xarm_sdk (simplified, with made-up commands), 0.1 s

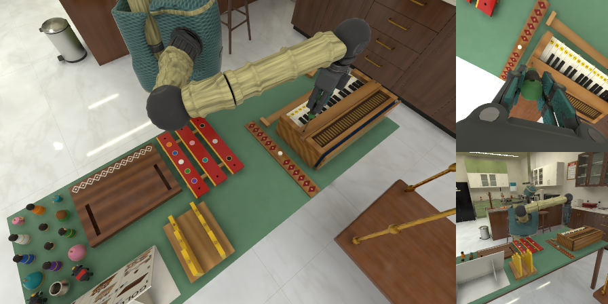R 652 -431 318, 0 0 -100, 44 90 0, 31. Base. Camera 481 -998 890, -12 47 -87, 97 23 -1
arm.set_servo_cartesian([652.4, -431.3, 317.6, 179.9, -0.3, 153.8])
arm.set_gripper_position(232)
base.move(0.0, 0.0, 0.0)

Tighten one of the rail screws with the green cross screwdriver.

arm.set_servo_cartesian([652.0, -430.6, 313.1, 179.9, -0.3, 151.0])
arm.set_gripper_position(0)
base.move(0.1, 0.0, 0.0)
